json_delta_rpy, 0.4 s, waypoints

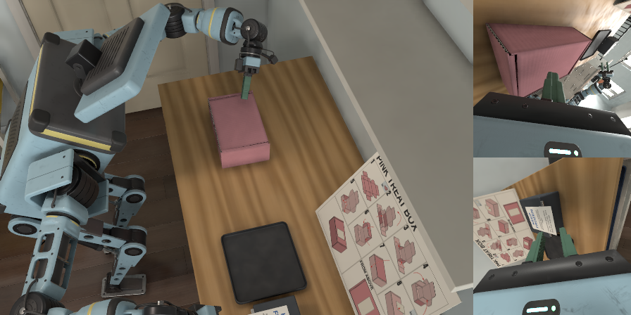R 446 -644 123, 68 9 -72, -72 -9 -69, 30. L 588 91 125, -26 -70 -66, 12 -70 70, 0. Base. Camera 447 -999 1271, 6 59 -80, 99 -13 -3

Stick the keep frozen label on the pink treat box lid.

{"right": {"position": {"x": 0.3, "y": 0.5, "z": -8.5}, "rotation": {"roll": 0.0, "pitch": 0.0, "yaw": -1.0}}, "left": {"position": {"x": 0.1, "y": 0.2, "z": -0.2}}, "base": {"forward": 0.1, "left": 0.0, "turn_left": 0.0}}
